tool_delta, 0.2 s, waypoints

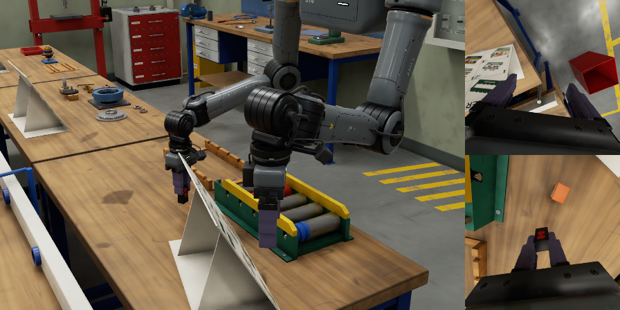R -164 710 1543, 0 100 0, -53 0 -85, 25. L 59 465 852, 0 100 0, -14 0 -99, 94. Base. Camera 789, -1 36 93, 100 1 0

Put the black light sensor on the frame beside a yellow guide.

R506491445500500488488 L500500500
